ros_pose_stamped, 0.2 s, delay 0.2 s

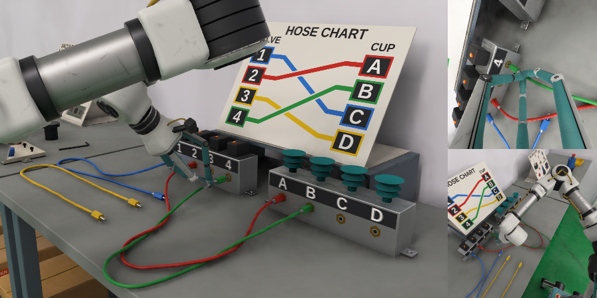R 654 -98 864, 68 -11 -73, -72 13 -69, 0, tips 0 1 197, 6 2 201, -5 4 200. Base. Camera -21 -803 1230, 69 67 -29, 70 -71 1
pose: {position: {x: 0.6542, y: -0.0978, z: 0.8637}, orientation: {x: -0.597, y: 0.712, z: -0.281, w: 0.239}}
gripper: {position: 0.0000}
thumb: {thumb_x: 0.0000, thumb_y: 0.0009, thumb_z: 0.1968}
index: {index_x: 0.0063, index_y: 0.0023, index_z: 0.2006}
middle: {middle_x: -0.0053, middle_y: 0.0041, middle_z: 0.2000}
base: {forward: 0.0000, left: 0.0000, turn_left: 0.000}

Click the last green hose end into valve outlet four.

pose: {position: {x: 0.6704, y: -0.0990, z: 0.8651}, orientation: {x: -0.598, y: 0.711, z: -0.284, w: 0.238}}
gripper: {position: 0.0813}
thumb: {thumb_x: 0.0000, thumb_y: 0.0368, thumb_z: 0.1767}
index: {index_x: -0.0454, index_y: -0.0262, index_z: 0.1638}
middle: {middle_x: 0.0446, middle_y: -0.0256, middle_z: 0.1644}
